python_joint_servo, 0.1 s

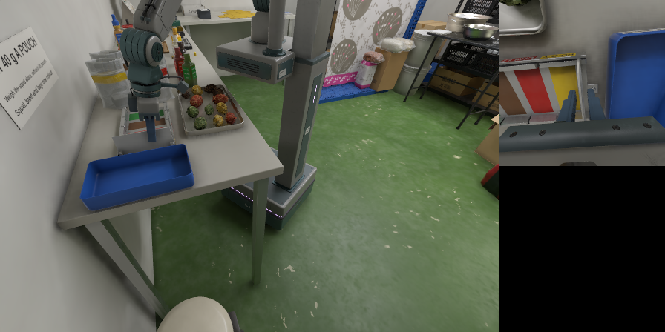R joints -93 64 11 65 -23 45 55, -25 679 879, 9 15 -98, -85 52 0, 18. Torso joints 601. Base. Camera -573 932 1236, 46 -59 -66, -78 -62 0
arm.servo_j([-1.631, 1.115, 0.193, 1.138, -0.397, 0.794, 0.951])
arm.gripper.move(0.018)
torso.move(0.601)
base.move(0.000, 0.000, 0.000)

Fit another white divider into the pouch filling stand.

arm.servo_j([-1.614, 1.038, 0.205, 1.175, -0.385, 0.833, 0.932])
